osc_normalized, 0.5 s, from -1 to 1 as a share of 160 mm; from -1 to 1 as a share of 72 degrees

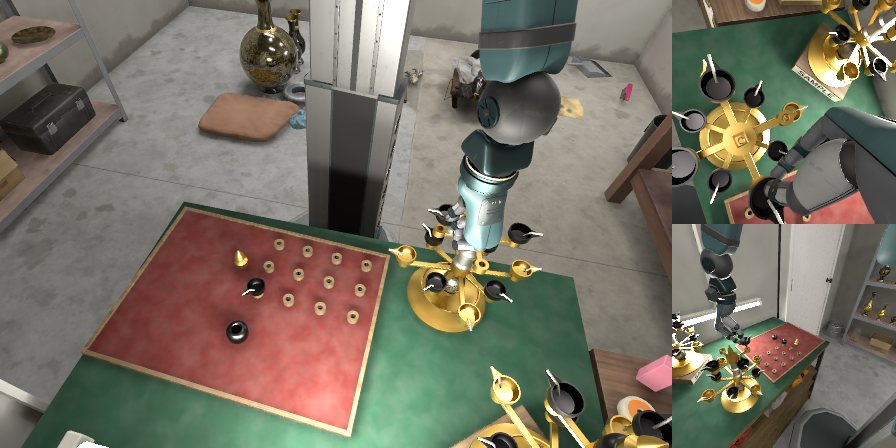R 422 313 250, -49 -35 -80, 65 47 -60, 0, tips 15 38 123, 16 54 125, 7 44 70. Base. Camera 844 251 700, -61 -19 -77, -33 94 3

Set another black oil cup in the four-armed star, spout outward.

[-0.002, -0.002, -0.031, 0.000, 0.000, -0.007, 1.00, 0.000, 0.000, 0.000, 0.000, 0.000, 0.000, 0.000, 0.000, 0.000, 0.000, 0.000, 0.000]
